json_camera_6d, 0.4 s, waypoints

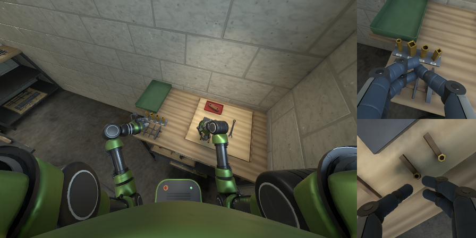R 164 113 830, 0 53 85, 58 69 -43, 13, tips 0 -14 144, 12 16 145, -12 16 145. L -220 13 770, 14 -27 95, 98 15 -10, 0, tips 0 5 145, 12 -4 146, -12 -4 146. Base. Head 0 58. Camera 848, 0 -53 -85
{"right": {"position": [0.164, 0.113, 0.830], "rotation": [0.817, -0.490, 0.304, 0.577, 0.694, -0.432], "gripper": 0.013, "thumb": [0.000, -0.014, 0.144], "index": [0.012, 0.016, 0.145], "middle": [-0.012, 0.016, 0.145]}, "left": {"position": [-0.220, 0.013, 0.770], "rotation": [0.121, -0.950, -0.289, 0.983, 0.154, -0.096], "gripper": 0.000, "thumb": [0.000, 0.005, 0.145], "index": [0.012, -0.004, 0.146], "middle": [-0.012, -0.004, 0.146]}, "base": [0.000, 0.000, 0.000], "head": [0.000, 1.011]}

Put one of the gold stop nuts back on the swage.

{"right": {"position": [0.163, 0.113, 0.829], "rotation": [0.816, -0.492, 0.305, 0.579, 0.693, -0.429], "gripper": 0.010, "thumb": [0.000, -0.016, 0.145], "index": [0.012, 0.015, 0.146], "middle": [-0.012, 0.015, 0.146]}, "left": {"position": [-0.220, 0.013, 0.770], "rotation": [0.121, -0.950, -0.289, 0.983, 0.154, -0.096], "gripper": 0.001, "thumb": [0.000, 0.002, 0.144], "index": [0.012, -0.003, 0.146], "middle": [-0.012, -0.003, 0.146]}, "base": [0.000, 0.000, 0.000], "head": [0.000, 1.010]}
